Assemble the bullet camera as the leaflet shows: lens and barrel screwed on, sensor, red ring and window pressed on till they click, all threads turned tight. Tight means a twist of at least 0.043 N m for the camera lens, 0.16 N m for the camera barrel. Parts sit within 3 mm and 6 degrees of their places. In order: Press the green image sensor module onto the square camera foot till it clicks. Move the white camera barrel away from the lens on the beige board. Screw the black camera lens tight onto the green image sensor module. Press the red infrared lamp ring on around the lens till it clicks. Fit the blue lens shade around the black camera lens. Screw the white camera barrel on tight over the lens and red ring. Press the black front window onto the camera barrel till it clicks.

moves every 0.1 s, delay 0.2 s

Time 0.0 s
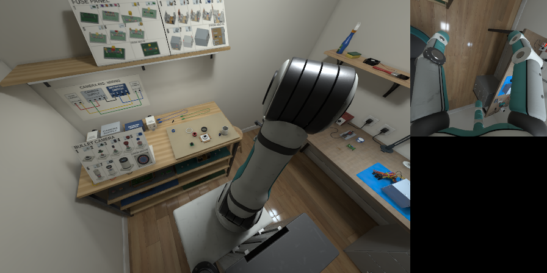C551 R597664371537590523590472467158t500410647i585472647m553573647r447573647l415472647e539535294

hold
B504500500
B513500500
R499500501 B526500500
B537500500
B544500500
B545500501
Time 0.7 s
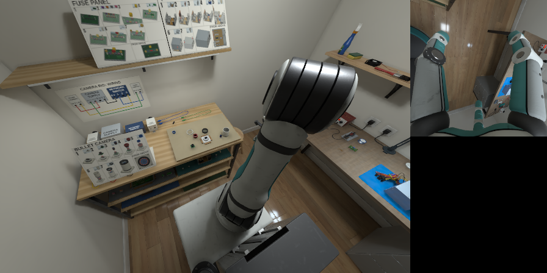C551 R597664372537590524590472467158t500410647i585472647m553573647r447573647l415472647e539535294

B541500501
B533500500
B521500500
hold
hold
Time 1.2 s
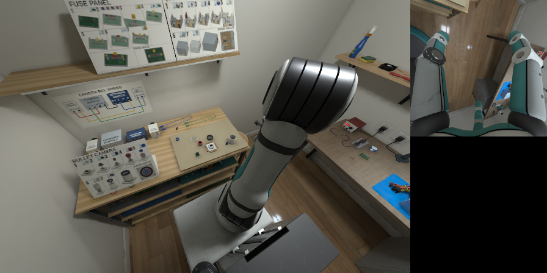C551 R597665370537590523590471467158t500410647i585472647m553573647r447573647l415472647e540535292

hold
hold
hold
hold
hold
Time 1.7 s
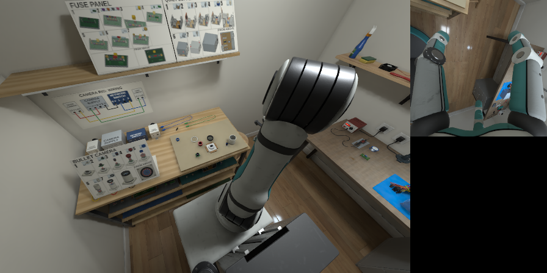C551 R597664371537590523590472467158t500410647i585472647m553573647r447573647l415472647e539535295

hold
R499500500
R493503506500499501500t500504500i496501500m498497500r502497500l504501500
R485507513499497502500t500507500i493502500m496494500r504494500l507502500
R475512520498495503500t500510500i491503500m494492500r506492500l509503500
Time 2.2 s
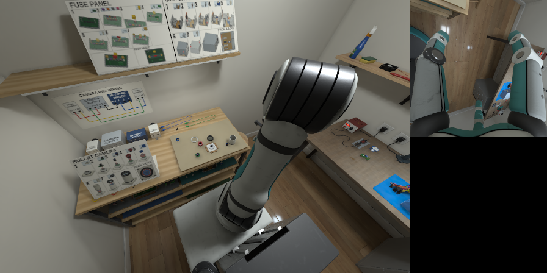C551 R596665372536590524590472467158t500411647i584472647m552572647r448572647l416472647e539536295

R468515525498494504500t500510500i491503500m494492500r506492500l509503500
R462517526497494505500t500508500i490503500m494492500r506492500l510503500
R459518526497493505500t500506500i490503500m494492500r506492500l510503500
R456518524497492505500t500505500i490504500m494491500r506491500l510504500
R454517523497493505500t500506500i490504500m494491500r506491500l510504500
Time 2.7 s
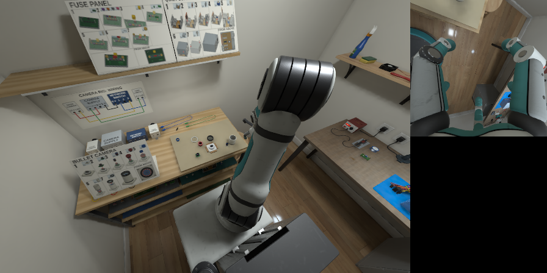C551 R581672383529593522594476477134t500425647i571477647m544560647r456560647l429477647e539538304

R453517520497493505500t500507500i490504500m494491500r506491500l510504500
R452517517497493505500t500507500i490503500m493491500r507491500l511503500
R451517514497493505500t500508500i489503500m493491500r507491500l511503500
R451517511496493505500t500508500i489503500m493491500r507491500l511503500
R450516509496493505500t500509500i489504500m493491500r507491500l511504500
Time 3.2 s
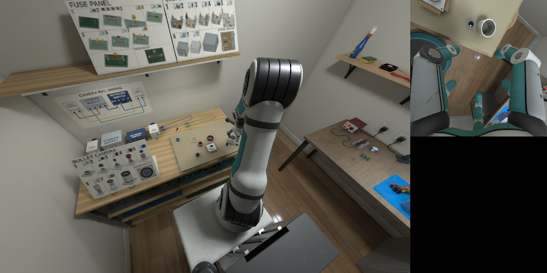C551 R556682394519596519598483490105t500435647i556482647m534547647r466547647l445482647e535543316

R449516507496493505500t500508500i489504500m493491500r507491500l511504500
R449517503496493504500t500509500i489504500m493490500r507490500l511504500
R450518501496493504500t500510500i489503500m493490500r507490500l511504500
R451519498496493504500t500511500i489503500m493490500r507490500l511503500
R451520496496493504500t500511499i488504499m493491499r507490499l511503499
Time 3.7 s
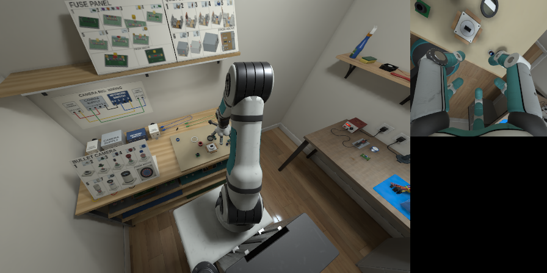C551 R528691398510599513599490504073t500448647i539487647m524533647r476533647l461488647e527549326

R452522493496494504500t500511499i494502499m496495499r504495499l506502499
R453524492496494503500t500511500i495502500m497496500r503496500l505502500
R456525489496494503500t500511500i497501500l503501500
R458526488496494503500t500502499i495502498m497496498r503496498l505502498
R465524488496495502500t500512495i481506491m488484491r512484491l519506491
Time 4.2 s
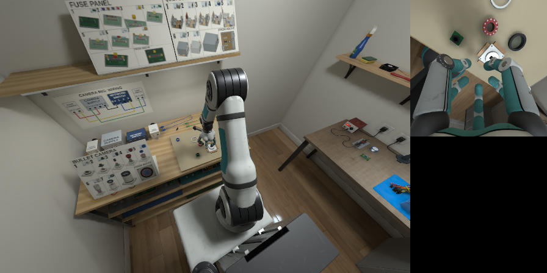C551 R502704395504600506599496516045t500466647i528491647m517523647r483523647l472491647e515556334

R473520490497496502500t500503500i500500501m500499500r499500500l500500501
R482515492i505498503m503504503r497504503l495498503
R489510495499499501500t500499501i503499502m502503502r498503502l497499502
R495504497499499501500t500500501i504499501m503504501r498504501l496499501
hold
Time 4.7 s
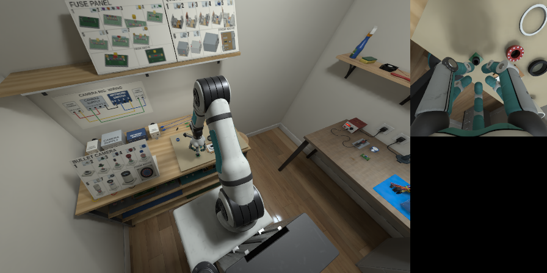C551 R486715389501600500597499523034t500473646i523492646m514520646r486520646l477492646e505565340

Rm502503501r498503501
hold
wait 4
R502499499
hold
hold
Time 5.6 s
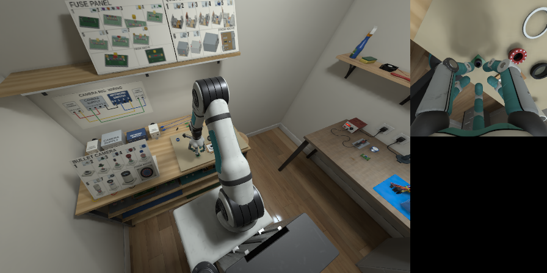C551 R486715389500600500597500524038t500473647i525492646m516522646r484522646l475492646e505565340

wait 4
R500509499
R500520499
R500528499
R500528500
R501523499
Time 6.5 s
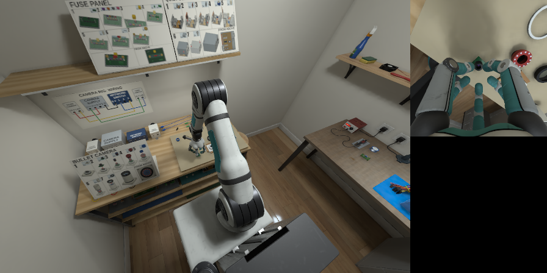C551 R486721389500600499597500524038t500473647i525492646m516522646r484522646l475492646e504568342

R501516499
R501508499
hold
hold
Rt500502500i499500500m499499500r500499500l501500500
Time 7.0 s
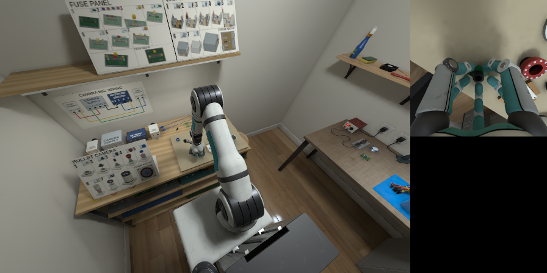C551 R486730389500600500597500524038t500473647i525492646m516522646r484522646l475492646e502576347

Rt500505500i496501500m498496500r502496500l504501500
Rt500505500
Rt500505500i496501500m497496500r503496500l504501500
Rt500505500i495501500m497496500r503496500l505501500
Rt500505500i496501500m497496500r503496500l504501500
Rt500505500i495502500m497496500r503496500l505502500
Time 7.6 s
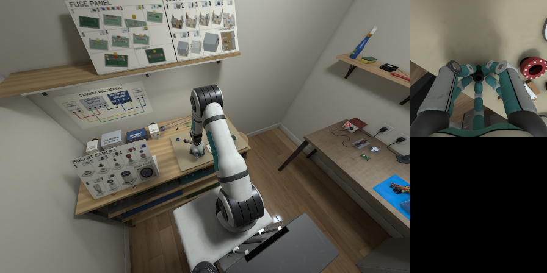C551 R486730389500600500597500524027t500479647i521493647m513518647r487518646l479493647e502576347

Rt500505500i495502500m497496500r503496500l505502500
Rt500500499i495502500m497496500r503496500l505502500
Rt500502499i498501499m499498499r501499499l502501499
Rt500506497i494502496m496495496r504495496l506502496
Rt500510495i489504493m493491493r506491493l511503493
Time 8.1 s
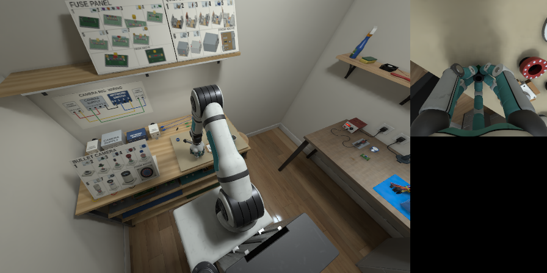C551 R486730389500600500597500524019t500482647i517494648m510514648r490514648l483495648e502576347

R501498500t500510495i488504493m492490493r507490493l512504493
R503487500
R506476502m493490494
R515473508m494490494
R524477515
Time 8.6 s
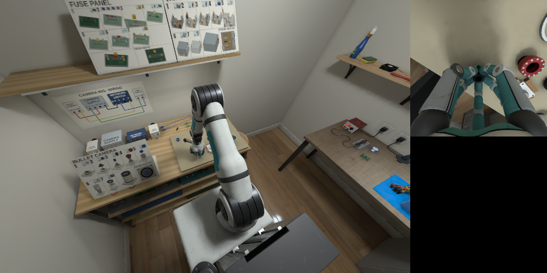C551 R487726389500600500597500524017t500484647i515495646m509514646r490513646l484495646e503573345

R535482522
R541486527
R542493527
R537498524
R529500518
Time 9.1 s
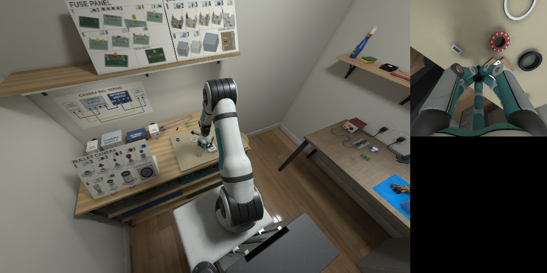C551 R502717400500600500597500524017t500484647i515495646m510514646r490513646l484495646e512569345

R521500512
R512500506
hold
hold
hold
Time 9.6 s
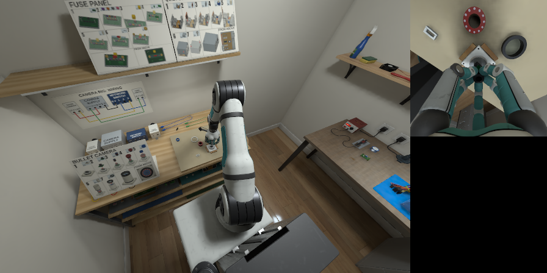C551 R513718407500600499597500524016t500484647i515495646m510514646r490513646l484495646e520572348

Rm494489494l512502494
hold
R500499499
hold
hold
R500499499
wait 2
R500505499501501500500t500511494i487505492m493487492r507489493l514504492
R500511498501502500500t500514492i483507489m490484489r510485490l518505489
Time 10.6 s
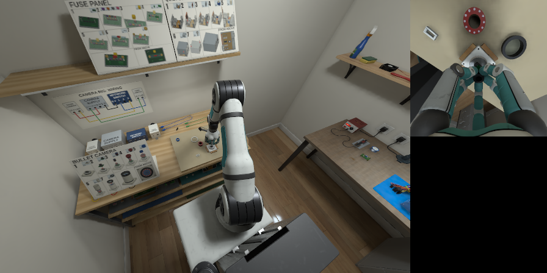C551 R513718407500600500597500524016t500484647i515495646m510513646r490513646l484495646e520572348

R500511498i482507489m490483488
R500507500500501500500t500514492
R500505499
R500505499
R500505499
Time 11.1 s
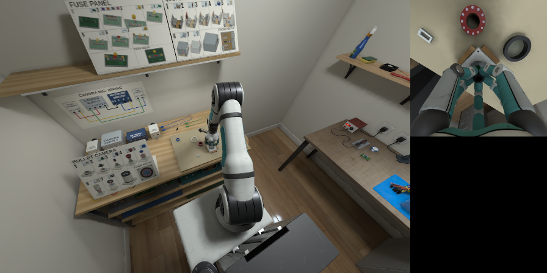C551 R513722407500600500598500522016t500484646i515495646m510513646r490513646l485495646e520575350

R501506499
R501507499
R501509499
R501510499
R500509499
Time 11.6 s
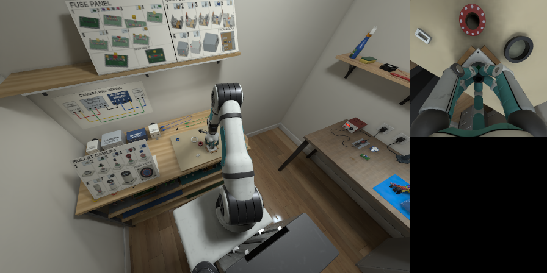C551 R513724408500600500598500522016t500484646i515495646m509513646r490513646l485495646e519577352

R500509498i482506489m489485489r511485489l518506489
R501508498
R501505499
R501502499
R500499499
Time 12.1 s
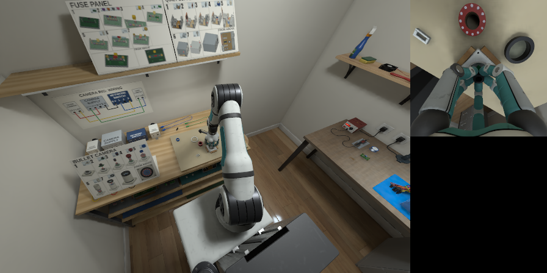C551 R513725408500600501598500522016t500484646i515495646m509513646r490513646l485495646e519577352

R500497498
R501495498
R501495499
R501496499
hold
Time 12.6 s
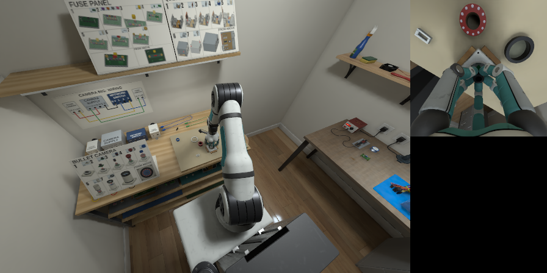C551 R513724407500600500598500522016t500484646i515495646m509513646r491513646l485495646e519576351

hold
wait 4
R500501499t500507496i491503495m495491495r506492495l510503495
R500503499t500501500i499500500m500499500r500499500l501500500
R500503499t500499500i501500500m500501500r500501500l499500500
R501500500
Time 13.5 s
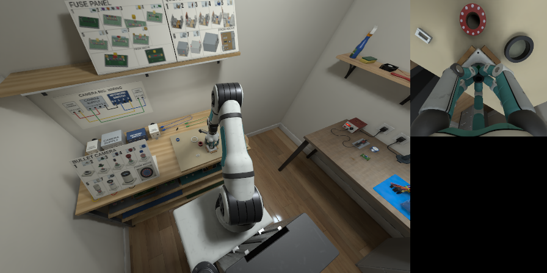C551 R513724407500600500598500522017t500484646i515495646m509514646r490513646l484495646e519576351

R501499499t500499499i501500499m500501499r500500499l499500499
R501497499500499500500r499500499
R501488499500492500500t500495499i504499499m503504499r497504499l496499499
R502479500500485500500t500490500i508498500m505507500r495508500l492497500
R509475502500482500500t500489500i511497501m507509501r493510501l489496501
R518477505500482500500t500489500i512496501m508510501r493510501l488496501
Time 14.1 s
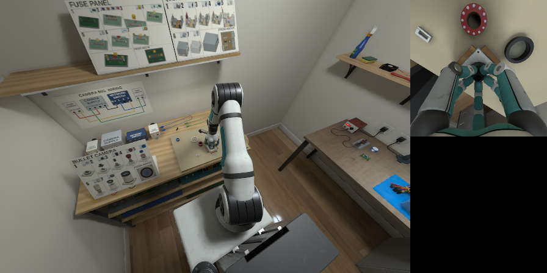C551 R513723407500600500596500526022t500481646i518494646m511516646r489515645l482494646e520575350

R529481509500482500500t500490501i512496501m508510501r493510501l488496501
R538484512500481500500t500489500i511496500m508510500r493510500l489496500
R544487514500481500500t500489500i511496500m507509500r493510500l489496500
R545489514500481500500
R545490514500482500500
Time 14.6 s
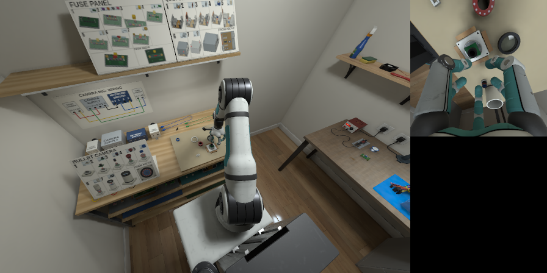C551 R524712411500600501582500557057t500463647i534489647m521530647r479530647l465489647e526569347

R545490513500482500500r499501500
R541490512500481499500i501500500
R535491511500481499500
R527493508500484500500
R520495505500489500500
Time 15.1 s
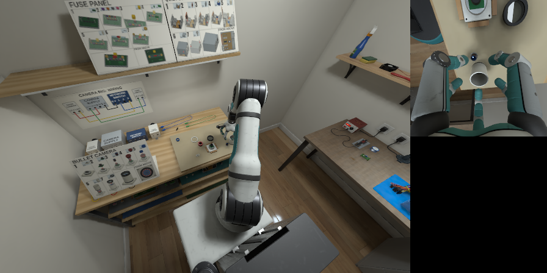C551 R547707419500600500558500581072t500456646i542486647m526536647r474536646l458486647e538571347

R510497503500494499500
R503498500
hold
hold
hold
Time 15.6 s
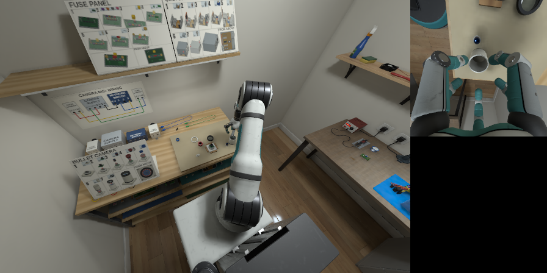C551 R556705422500600500542500591072t500456646i542486647m526536647r474536646l458486647e542573348

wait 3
R500508499
R500518499
R500526499
R500529499
R500528499
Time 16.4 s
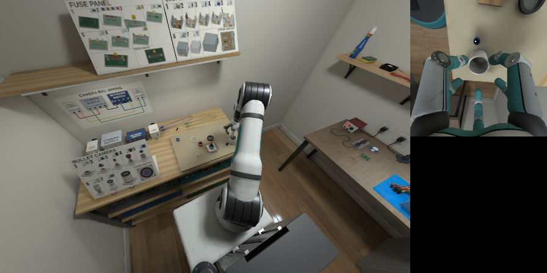C551 R556708422500600500543500590072t500456646i542486647m526536647r474536646l458486647e542575350

R500524499
R500518499
R500512498
R500505499
R500501499
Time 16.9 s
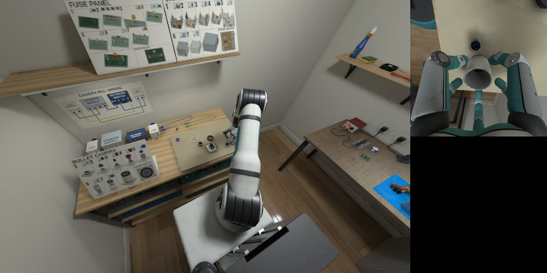C551 R556723422500600500543500590072t500456646i542486647m526536647r474536646l458486647e543585354

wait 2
Rt500501500i498501500m499499500r501499500l502501500
Rt500504500i495502500m497496500r503496500l505502500
hold
Rt500504500i495501500m497496500r503496500l505502500
Rt500504500i495501500m497496500r503496500l505502500
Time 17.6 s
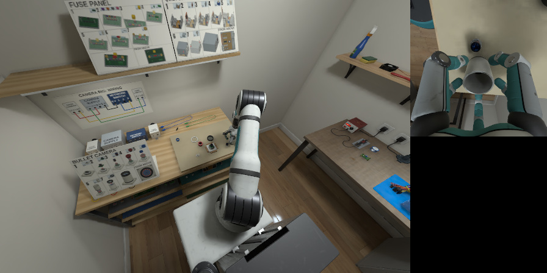C551 R556724422500600500543500590067t500458646i539487647m524534647r475534646l461487647e543585355

Rt500504500i495501500m497496500r503496500l505501500
Rt500504500i495502500m497496500r503496500l505501500
Rt500504500i495502500m497496500r503496500l505501500
Rt500504500i500501500m497496500r503496500l501500500
Rt500501500i498501499m499499500r500499500l502501499
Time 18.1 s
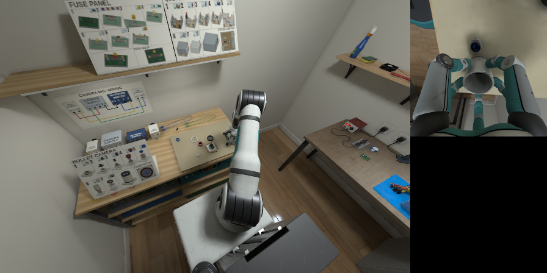C551 R556724422500600500543500590054t500464646i533489647m520528647r480528646l467489647e543585355

Rt500503499i493502498m497495498r503496498l507502498
Rt500507498i488504496m494491496r506492496l512504496
R499498499t500509497i486505495m492489495r508490495l514504495
R500492500
R501486503i487504495
R505487511m493490495r507490496
R508492518l513504495
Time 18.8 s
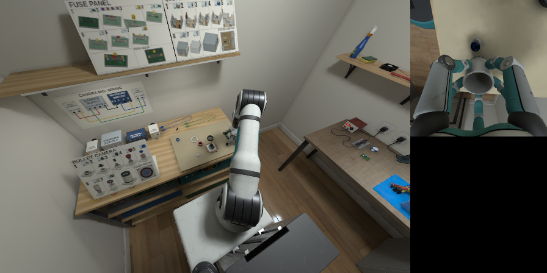C551 R556722422500600500543500590050t500466646i532490647m519527647r481527646l468490647e543585354

R510497523
R510500524
R508506517
R505509509
R502508503
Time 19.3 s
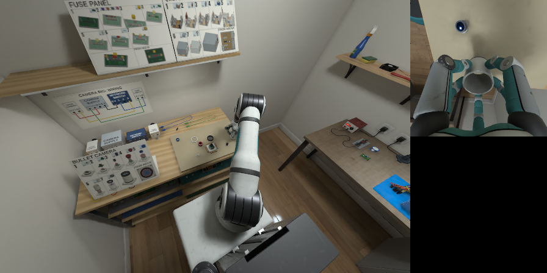C551 R561721433500600500543500590050t500466647i532490647m519527646r481526646l468489647e545592357

R500505500
R499502499
hold
R500499499
hold
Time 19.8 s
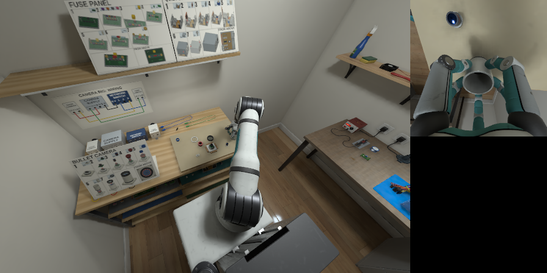C551 R561724435500600500543500590050t500466647i532490647m519527646r481526646l468489647e545596358

Rt500506498i490503497m495493497r505493497l510503497
Rt500502499i497501499m498497499r502498499l503501499
Rt500499500i501500500m500501500r500501500l499500500
hold
Rt500499500m500501500r499500500l499500500
Rt500499500i501500500m501500500r499501500
Rt500497500i503499500m502502500r498502500l497499500
Rt500495500i506498500m504505500r497504500l495498500
Rt500496500i505498500m503504500
Rt500498500i503499500r498503500
